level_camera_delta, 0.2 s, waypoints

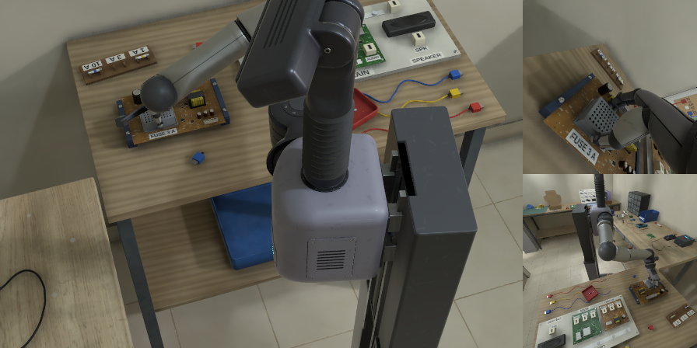R -249 1319 1172, 4 100 8, -29 -7 96, 44, tips 13 9 105, 20 66 105, 6 66 105, -8 36 47. Base. Camera 1365, -2 80 61, 100 2 0

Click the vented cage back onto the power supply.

R500502500494500502485t501522496i499488498m500488497r500500500
